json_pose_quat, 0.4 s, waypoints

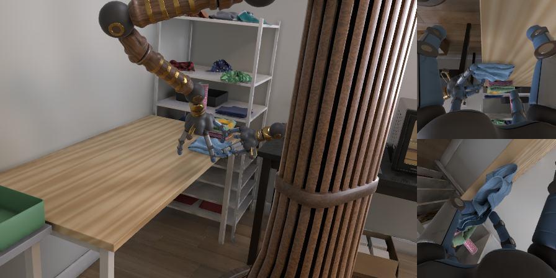R 563 -65 821, 72 53 -44, 36 26 90, 21, tips 0 -20 179, 146 0 157, 0 21 178, -146 0 158. L 441 155 900, 30 -40 -87, 21 91 -35, 195, tips 0 110 179, 110 0 179, 0 -110 179, -110 0 179. Base. Camera -821 1009 1427, 78 -54 -32, -55 -83 9
{"right": {"position": [0.563, -0.065, 0.821], "rotation": [0.239, 0.383, 0.758, 0.471], "gripper": 0.021, "thumb": [0.000, -0.020, 0.179], "index": [0.146, 0.000, 0.157], "middle": [0.000, 0.021, 0.178], "ring": [-0.146, 0.000, 0.158]}, "left": {"position": [0.441, 0.155, 0.900], "rotation": [0.169, 0.072, 0.963, -0.197], "gripper": 0.195, "thumb": [0.000, 0.110, 0.179], "index": [0.110, 0.000, 0.179], "middle": [0.000, -0.110, 0.179], "ring": [-0.110, 0.000, 0.179]}, "base": [0.000, 0.000, 0.000]}

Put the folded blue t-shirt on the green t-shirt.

{"right": {"position": [0.561, -0.066, 0.816], "rotation": [0.238, 0.384, 0.758, 0.471], "gripper": 0.012, "thumb": [0.000, -0.015, 0.179], "middle": [0.000, 0.017, 0.178]}, "left": {"thumb": [0.000, 0.111, 0.179]}}
